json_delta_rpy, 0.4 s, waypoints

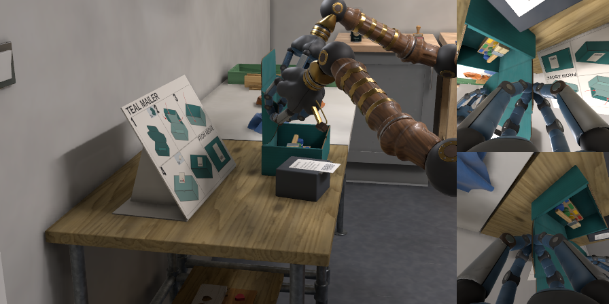R 810 -357 188, 41 39 -83, -5 91 40, 4, tips 0 -11 179, 11 1 178, 1 12 178, -10 -1 178. L 806 -33 190, 57 -56 -60, 18 80 -57, 3, tips 0 11 178, 11 -1 177, 1 -11 178, -10 1 177. Base. Camera 556 1637 600, 21 -93 -29, -98 -22 -2

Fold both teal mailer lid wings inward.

{"right": {"position": {"x": -16.6, "y": 27.6, "z": -3.5}, "rotation": {"roll": 0.8, "pitch": -1.6, "yaw": -27.3}, "grip": 0.00, "thumb": {"thumb_x": 0.0, "thumb_y": 24.2, "thumb_z": -16.4}, "index": {"index_x": -32.8, "index_y": -0.2, "index_z": -24.9}, "middle": {"middle_x": -1.8, "middle_y": -31.2, "middle_z": -22.4}, "ring": {"ring_x": 29.4, "ring_y": 0.6, "ring_z": -22.4}}, "left": {"position": {"x": -17.4, "y": -30.7, "z": -2.2}, "rotation": {"roll": -0.5, "pitch": -1.8, "yaw": 28.4}, "grip": 0.00, "thumb": {"thumb_x": 0.0, "thumb_y": -22.7, "thumb_z": -15.0}, "index": {"index_x": -30.0, "index_y": 2.1, "index_z": -22.0}, "middle": {"middle_x": -1.4, "middle_y": 32.4, "middle_z": -23.9}, "ring": {"ring_x": 29.3, "ring_y": -0.8, "ring_z": -21.9}}}
